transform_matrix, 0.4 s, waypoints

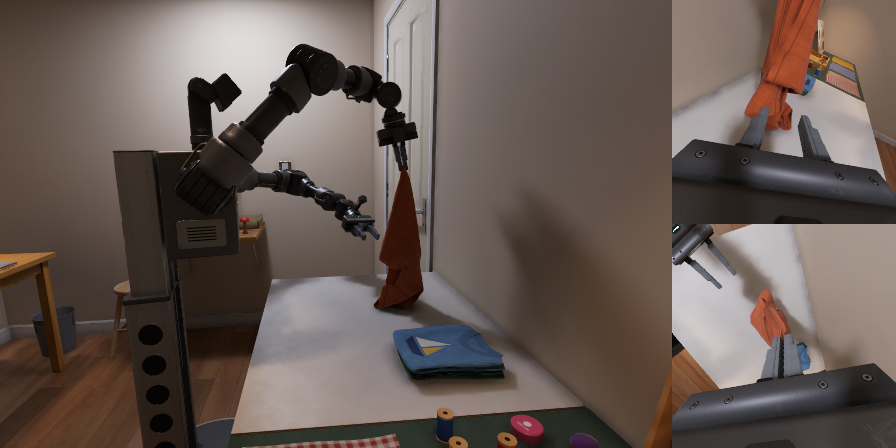R 624 -104 431, 20 -3 -98, 94 -26 20, 3. L 568 38 192, 15 -94 -31, -98 -18 7, 42. Base. Camera 148 -1148 468, 24 95 -18, 97 -25 -2
right matrix: 0.261 0.944 0.203 0.624 0.965 -0.261 -0.029 -0.104 0.026 0.203 -0.979 0.431; gripper: 0.003
left matrix: 0.120 -0.982 0.146 0.568 -0.291 -0.176 -0.940 0.038 0.949 0.070 -0.307 0.192; gripper: 0.042
base: 0.000 0.000 0.000

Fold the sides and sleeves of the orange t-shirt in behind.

right matrix: 0.063 0.979 0.194 0.621 0.998 -0.057 -0.034 -0.104 -0.022 0.196 -0.980 0.432
left matrix: 0.042 -0.999 0.027 0.570 -0.244 -0.036 -0.969 0.038 0.969 0.034 -0.245 0.189; gripper: 0.040
